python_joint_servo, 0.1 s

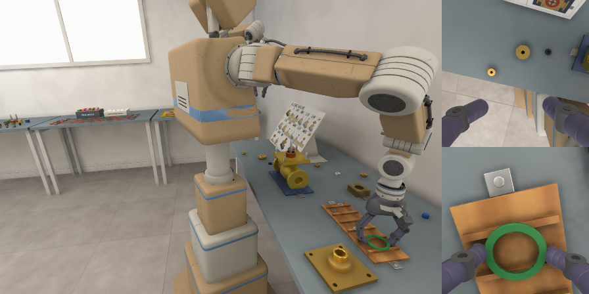R joints 79 71 -121 92 -49 -5 -38, 281 -503 25, 0 0 -100, -86 52 0, 51, tips 0 -34 146, 0 34 146. L joints 128 31 -103 113 -84 32 -100, 342 223 361, 0 0 -100, 0 -100 0, 50, tips 0 33 146, 0 -33 147. Torso joints 639. Base. Camera -297 -807 504, 34 88 -34, 92 -38 -5
right.servo_j([1.374, 1.232, -2.104, 1.614, -0.850, -0.095, -0.662])
right.gripper.move(0.051)
right.move_thumb(0.000, -0.034, 0.146)
right.move_index(0.000, 0.034, 0.146)
left.servo_j([2.237, 0.540, -1.804, 1.977, -1.460, 0.563, -1.741])
left.gripper.move(0.050)
left.move_thumb(0.000, 0.033, 0.146)
left.move_index(0.000, -0.033, 0.147)
torso.move(0.639)
base.move(0.000, 0.000, 0.000)

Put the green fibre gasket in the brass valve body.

right.gripper.move(0.036)
right.move_thumb(0.000, -0.005, 0.137)
right.move_index(0.000, -0.007, 0.130)
left.gripper.move(0.049)
base.move(0.000, 0.000, -0.001)
